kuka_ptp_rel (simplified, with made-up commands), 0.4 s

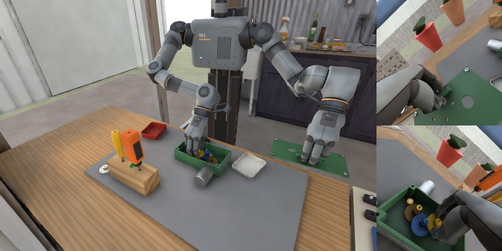R joints 59 16 -75 84 23 -83 92, 588 90 60, -1 1 -100, 99 -16 -1, 23, tips 16 27 124, 25 66 125, 6 66 124, -13 41 67. L joints 20 45 6 94 48 -79 -5, 615 446 163, 0 0 -100, -99 16 0, 6, tips 18 -37 124, 25 -60 124, 6 -58 124, -13 -38 60. Torso joints 667. Camera 1143 325 548, -76 -38 -53, -42 91 -4

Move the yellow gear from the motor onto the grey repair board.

R: PTP_REL {A1 0.12, A2 -0.06, A3 0.12, A4 -0.11, A5 0.13, A6 -0.03, A7 -0.14}
R: GRIP(12.7)
R: SET_thumb({thumb_x -0.1, thumb_y 6.2, thumb_z 0.0})
R: SET_index({index_x -0.1, index_y -4.3, index_z 0.0})
R: SET_middle({middle_x 0.0, middle_y -3.5, middle_z -0.2})
L: PTP_REL {A1 0.09, A2 0.00, A3 -0.06, A4 -0.11, A5 -0.01, A6 0.01, A7 -0.01}
L: GRIP(0.0)
